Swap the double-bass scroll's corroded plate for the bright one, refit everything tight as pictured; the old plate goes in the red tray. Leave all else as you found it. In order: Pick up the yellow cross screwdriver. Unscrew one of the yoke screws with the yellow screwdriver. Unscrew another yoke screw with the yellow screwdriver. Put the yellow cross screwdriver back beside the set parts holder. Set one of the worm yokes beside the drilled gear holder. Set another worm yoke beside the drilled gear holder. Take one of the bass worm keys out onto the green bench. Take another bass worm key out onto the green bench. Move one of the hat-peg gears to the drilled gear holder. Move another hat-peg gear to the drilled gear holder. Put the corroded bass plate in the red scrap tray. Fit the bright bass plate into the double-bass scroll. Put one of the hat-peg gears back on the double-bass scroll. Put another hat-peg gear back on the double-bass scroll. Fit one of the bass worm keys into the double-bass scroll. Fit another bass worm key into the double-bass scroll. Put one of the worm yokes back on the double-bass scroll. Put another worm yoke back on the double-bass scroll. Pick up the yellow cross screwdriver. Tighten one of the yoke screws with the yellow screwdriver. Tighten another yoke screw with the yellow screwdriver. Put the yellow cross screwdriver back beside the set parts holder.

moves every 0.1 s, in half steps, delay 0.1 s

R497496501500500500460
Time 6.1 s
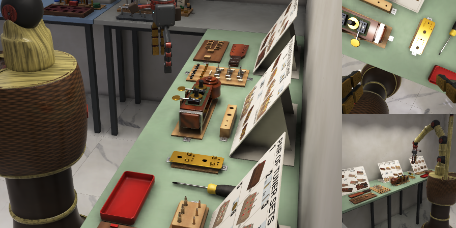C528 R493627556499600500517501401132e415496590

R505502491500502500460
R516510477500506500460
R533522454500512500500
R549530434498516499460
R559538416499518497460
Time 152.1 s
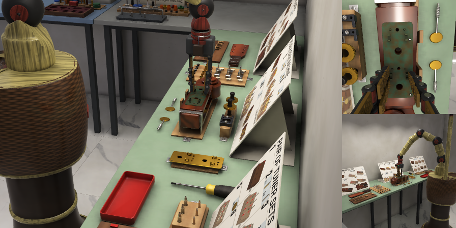C528 R523670613500600500403500525036e453522608

hold
hold
hold
R497474498
R496452495
R491440483
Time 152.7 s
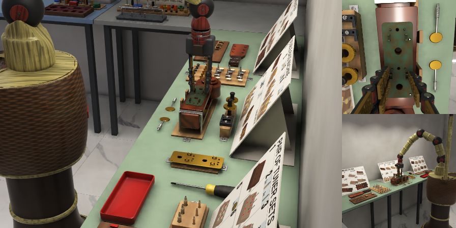C528 R523669613499600500403499526036e452521608

R484442468
R474460440
R465480416
R454494394
R449498379
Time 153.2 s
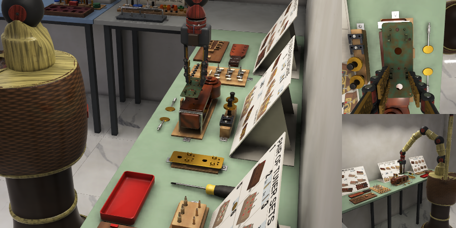C528 R518658602500600501403500525036e444514602

R446498375
R445496374
R446498375
R445498377
R445498377
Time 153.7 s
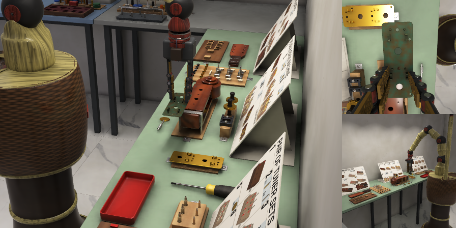C528 R504658570500600502403500525036e436511588

R445498377496502500500
R445498377
R445498377
R445496377
R445496377
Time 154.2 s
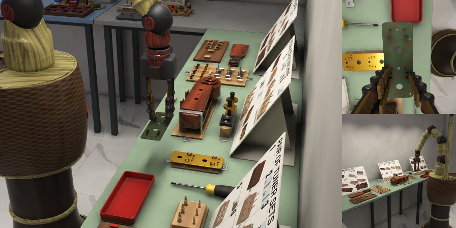C528 R489659538501600501403501526036e429511574

R445496377
R446500380
R453510393
R462524409
R472548436
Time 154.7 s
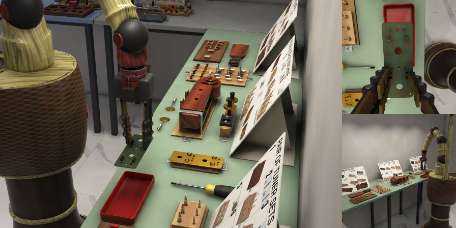C528 R475660507501600502403501526036e425514559

R482564458
R490564481497500501500
R497548494
R497524501
R499504502
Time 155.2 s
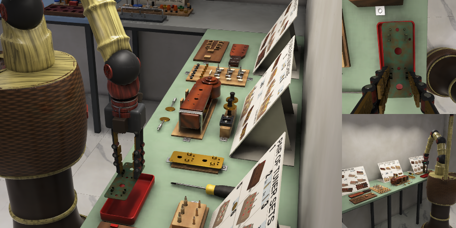C528 R471675496500600501404500526036e428524548

hold
hold
hold
hold
hold
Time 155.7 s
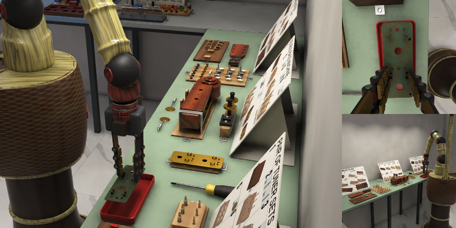C528 R471676496500600501404500526036e429525547

R498496503
hold
hold
hold
R500512504
R503530506499498502500
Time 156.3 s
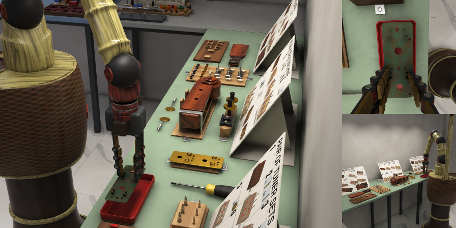C528 R471676497500600501404500526036e429525547

R503546506
R502550504
R498544503
R496532502499500497510
R497514501499500497507
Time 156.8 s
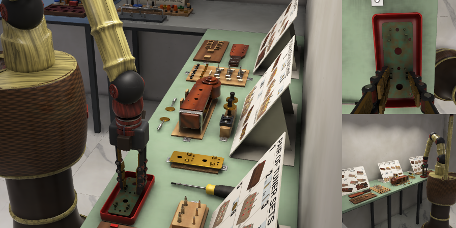C528 R472688497499600501403499525036e433532543

hold
hold
hold
hold
hold
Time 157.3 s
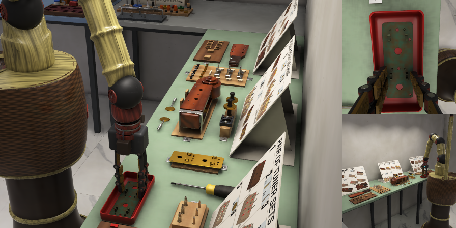C528 R472690497500600500403500525043e434534542

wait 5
R496476502
R498454503500498500505
R505442507500492500500
R511446518500484500500
R527460529500468500500
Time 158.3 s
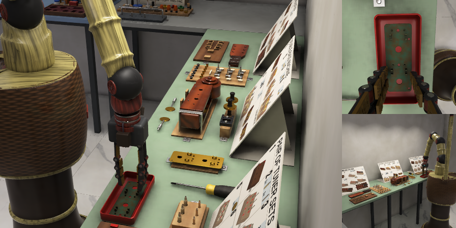C528 R472683498500600500403500523043e432529545

R542478544500450500500
R554492558499434502500
R561496567500426500500
R565496569500422500500
R565496569500420500500
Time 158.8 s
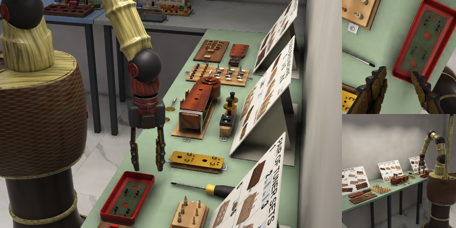C528 R484678510500600500403500475048e437526554

R566496570502420501500
R566496570503420499500
R565496567501422498500
R560496564501426498500
R547496552501440498500
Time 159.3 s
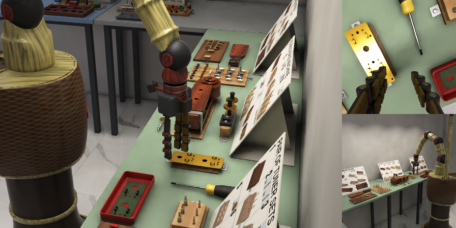C528 R503678527499600500444499417048e446527563

R532496537501458498500
R514496520501480498500
R503496506501494498500
hold
hold
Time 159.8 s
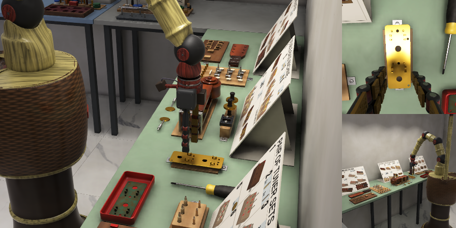C528 R511678535500600500475500403048e450528567

R499516502
R499532502
R498540503
R502532501
R499522502
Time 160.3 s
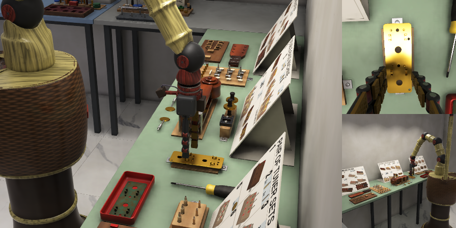C528 R511684535500600500474500403048e453532566

R497510501
hold
hold
R497496501500500500476
hold
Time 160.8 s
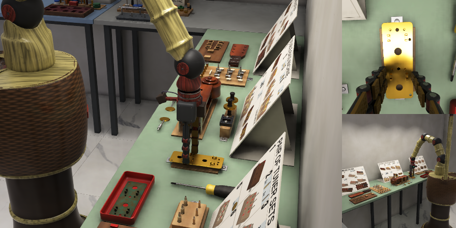C528 R511688535500600500474500403048e454534565

hold
hold
hold
hold
hold
hold
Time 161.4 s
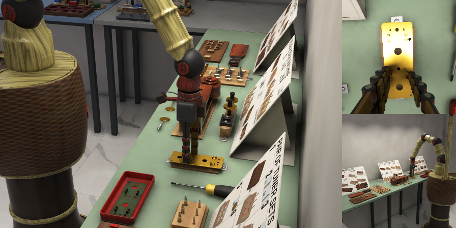C528 R511688535500600500474500403036e454534565

hold
hold
hold
hold
R498476503
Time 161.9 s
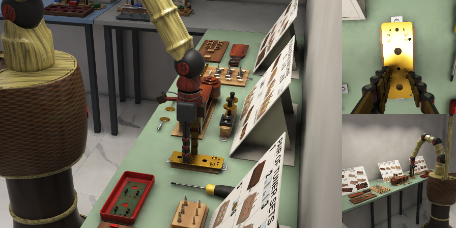C528 R511688535500600500474500403036e454534565

R498452503
R499420502
R497402505500502500500
R499398518500510500500
R503408536500520500500
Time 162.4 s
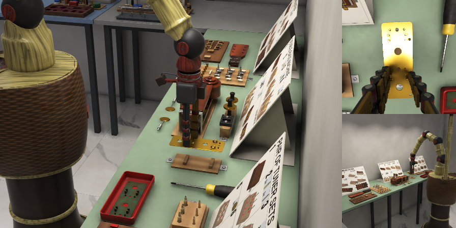C528 R511671536500600500473500404036e448526568

R507430557500532500500
R509450577502542501500
R511472598502554501500
R516486615500564500500
R516494622501570498500
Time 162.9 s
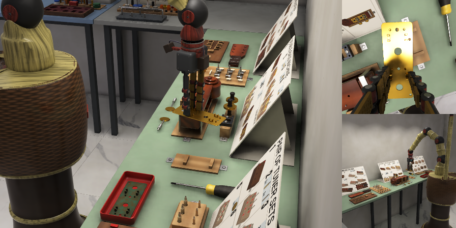C528 R514658555499600500439499420036e443516580

R515496623503570499500
R513496622503570499500
R515496623503570499500
R514496625501570498500
R513496622501570498500
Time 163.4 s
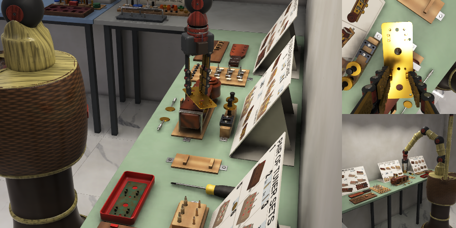C528 R519658587499600499404499473036e445515594

R513498611503564499500
R513502595504556498500
R509516569504540498500
R504530546501526498500
R502538522502514501500
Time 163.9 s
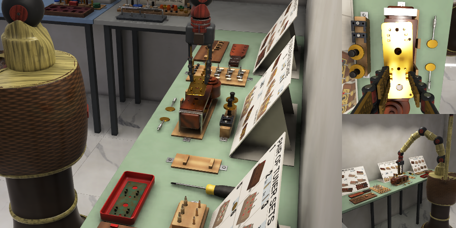C528 R523661611500600500402500521036e447516606

R501534507
R498520499501502498500
hold
hold
hold
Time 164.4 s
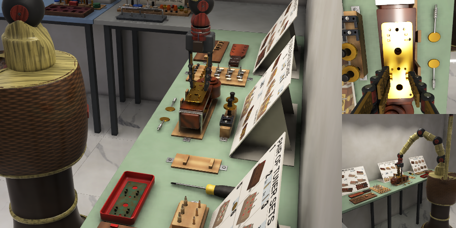C528 R523667613500600500403500526036e451520608

hold
hold
R501498498
R500498496
hold
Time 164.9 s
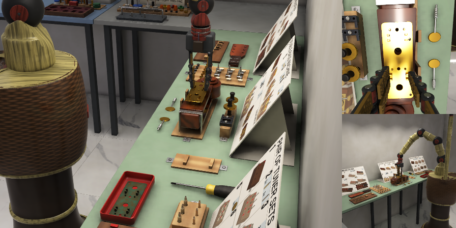C528 R523667613500600500403500526036e452520608

hold
hold
R498504499
R497512501
R497514501
R498508499
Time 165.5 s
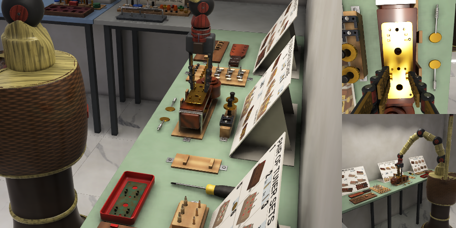C528 R523669613500600500403500526036e453521608

hold
hold
hold
hold
hold
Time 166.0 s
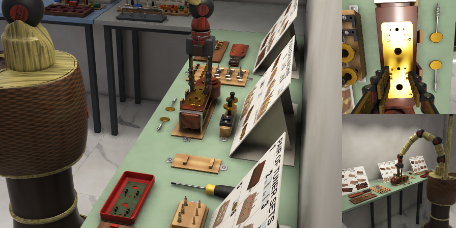C528 R523670613500600500403500526036e453522608

hold
hold
hold
R498496499500500500510
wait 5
R497488498
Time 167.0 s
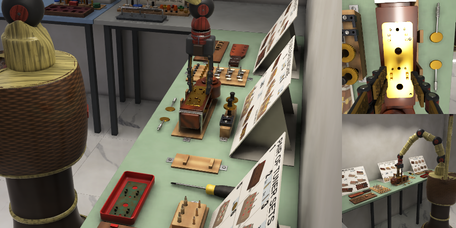C528 R523670613500600500403500526046e453522608

R497468498
R504452498500500500482
R514446496
R532454493
R553472488
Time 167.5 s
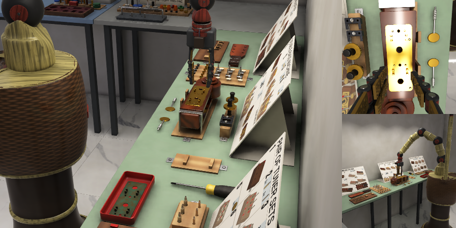C528 R525662613500600500403500526046e450518608

R576488483
R592496479
R590502480
R572512483
R545520489
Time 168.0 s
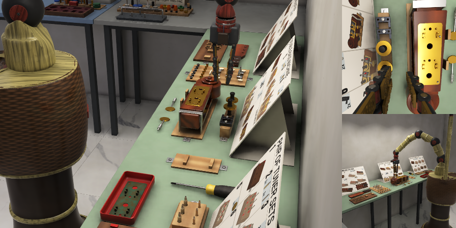C528 R545659608499600500403499526028e461526606

R522526494
R505522498
R498512499
hold
hold
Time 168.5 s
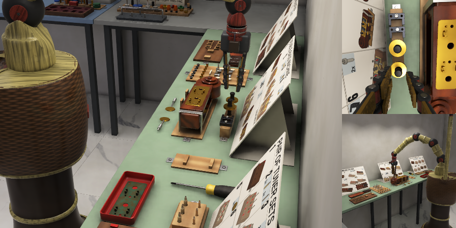C528 R551666607499600500403499526028e467532605

R500508500
R500518500
R499524502
R497520501
R496514500
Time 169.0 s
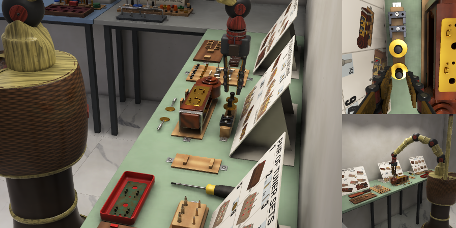C528 R552669607499600500403499526028e468534605

R497508498
hold
hold
R500496500501498498472
hold
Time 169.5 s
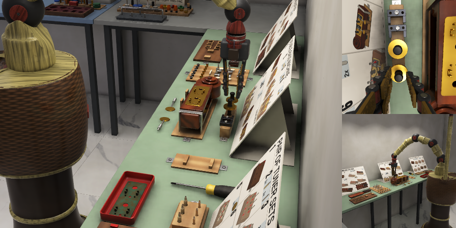C528 R551672607499600500403499526028e469536605

R498496499500500500500
hold
hold
hold
hold
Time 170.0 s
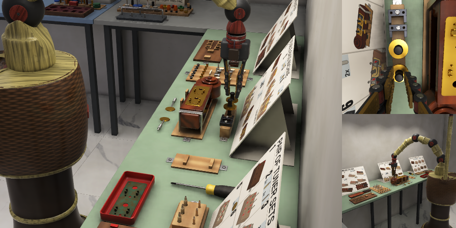C528 R552672607500600500403500525016e469536605

hold
hold
hold
hold
hold
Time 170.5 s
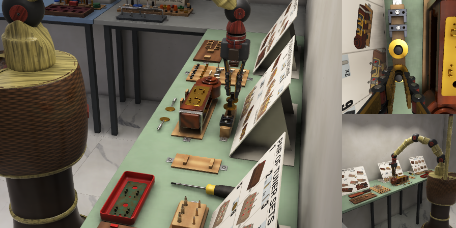C528 R552672607500600500403500525015e469536605

R497474501
R496448500
R496418500
R487404502
R476410510
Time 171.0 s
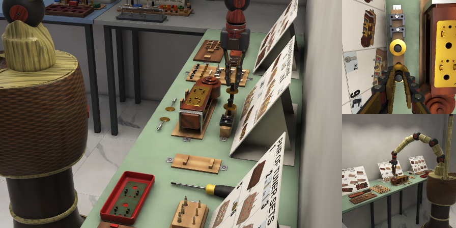C528 R551660607500600500403500525015e465531605

R455432518
R427456532
R407468542
R405476543
R419484534
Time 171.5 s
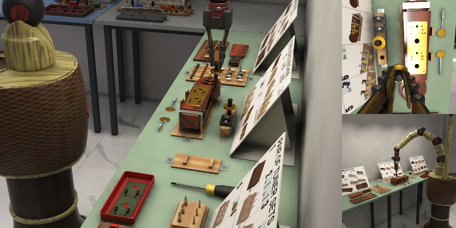C528 R535647615501600500403501525015e450516608

R446502522
R471520511
R491530504
R498530499
R498516496
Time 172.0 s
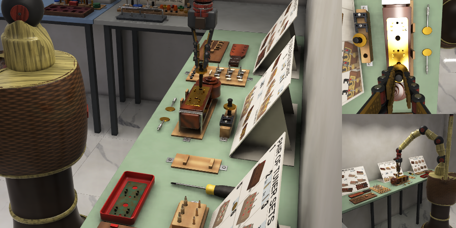C528 R525650620499600500403499525015e444513610

hold
R497494498
hold
R498500499
R498512499
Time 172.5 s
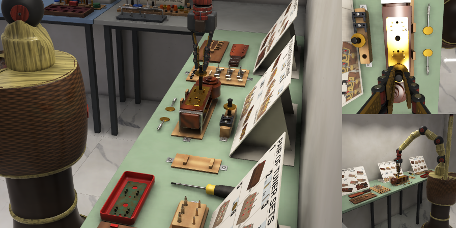C528 R525652619500600500403500525015e445514610

R498526499
R498538499
R498544499
R498538499
R498528499
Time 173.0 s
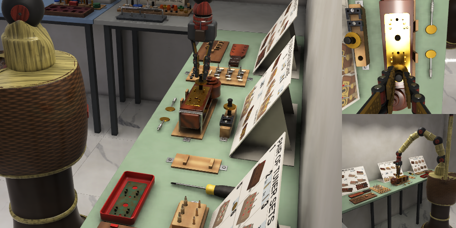C528 R525661619499600500403499525015e449518611

R498516499
R497510498500500500513
hold
hold
hold
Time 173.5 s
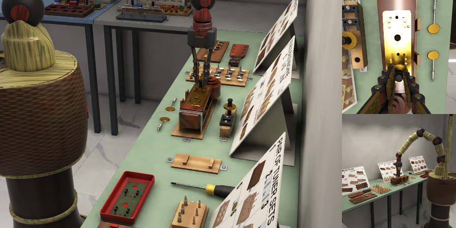C528 R525665619499600500403500525015e452520611

hold
hold
hold
hold
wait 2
R502482497
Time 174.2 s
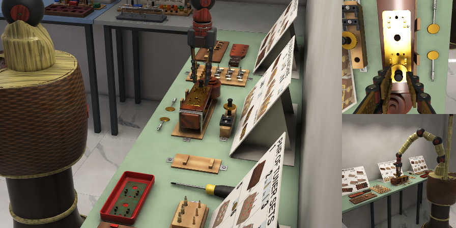C528 R525665619499600500403499525028e452520611

R506466490
R517462478
R529470466
R548484447
R562494432
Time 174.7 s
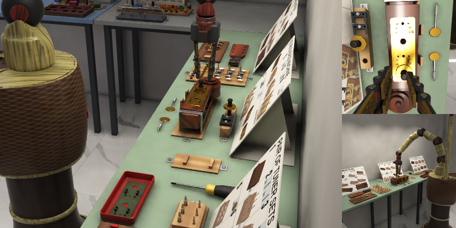C528 R528659615500600500403500525028e451519609

R568500424
R567500426
R552508440
R535516458
R519526479
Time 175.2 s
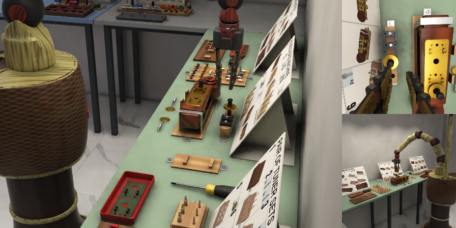C528 R545660597499600501403499525028e461527600

R508528491
R501518498499500497500
hold
hold
hold
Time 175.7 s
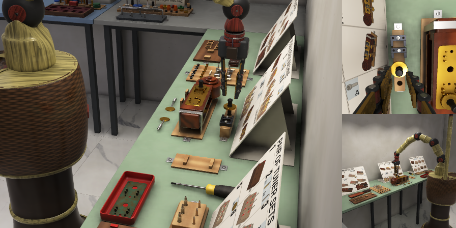C528 R548666594500600500403499525028e465531599

hold
hold
hold
R496496502
hold
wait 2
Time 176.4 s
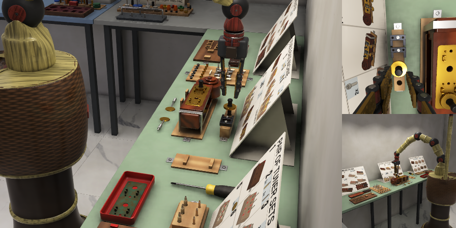C528 R548665594500600500403500525028e465531599

R498508499
R498520499
R498524499
R500520500
R497514501
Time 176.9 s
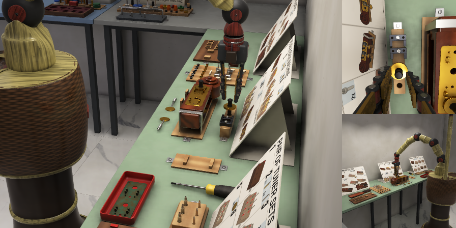C528 R548670594500600500403500525028e466533599

R496508500
hold
hold
R499496502500500500472
hold
hold
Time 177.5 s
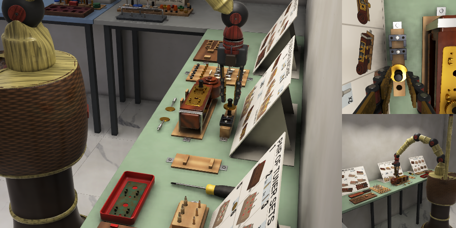C528 R548672594500600500403500525028e467534599

R498496499
hold
hold
hold
hold
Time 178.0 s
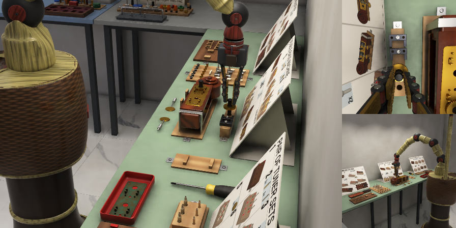C528 R548672594500600500403499525016e467534599

hold
hold
hold
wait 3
R497472498
R496446500
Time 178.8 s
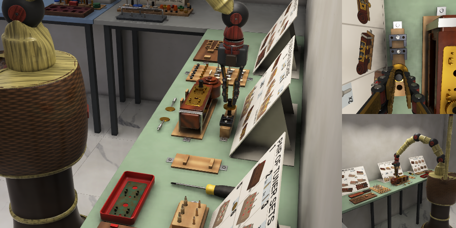C528 R548672594499600500403499525015e467534599

R495416502
R487406502
R474414506
R453432510
R424454517
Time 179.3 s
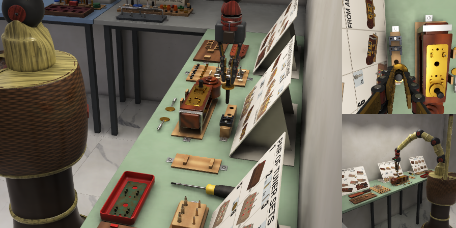C528 R544652595500600500403500525015e458523599

R403466521
R399478521
R414484518
R443504511
R471522507
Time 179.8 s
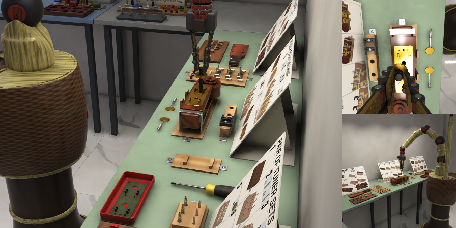C528 R522645600501600500403501525015e441510602

R490532501
R497528501
R498514499
hold
hold
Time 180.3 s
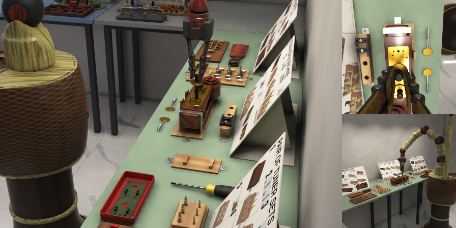C528 R520652601499600500403499525015e442512602

hold
R498512499
R498528499
R498540499
R500542500
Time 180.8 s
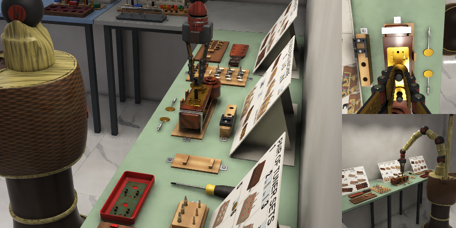C528 R520656601499600500403499525015e443513602

R498538499
R496530500
R498516499
R497510498500500500512
hold
